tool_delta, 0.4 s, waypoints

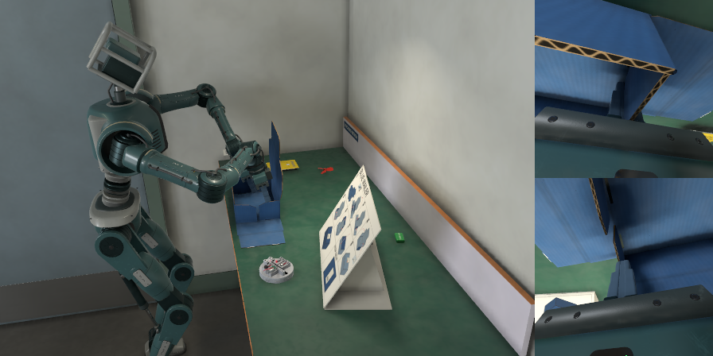R -48 850 1657, 25 97 3, -14 1 99, 0. L -111 926 1895, 31 95 4, -11 0 99, 3. Base. Camera 944, -2 42 91, 100 6 0

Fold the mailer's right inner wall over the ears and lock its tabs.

R509479486493494504501 L501501503499500500498 B500500500
